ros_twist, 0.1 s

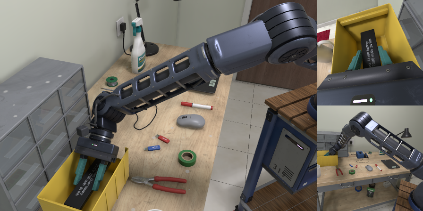R 1115 -149 84, 55 55 -63, 70 -71 -1, 47. Camera 1182 390 737, -38 -71 -60, -89 46 2

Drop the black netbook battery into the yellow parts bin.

twist: {linear: {x: 0.012, y: 0.006, z: -0.113}, angular: {x: 0.00, y: 0.00, z: 0.00}}
gripper: {position: 0.037}
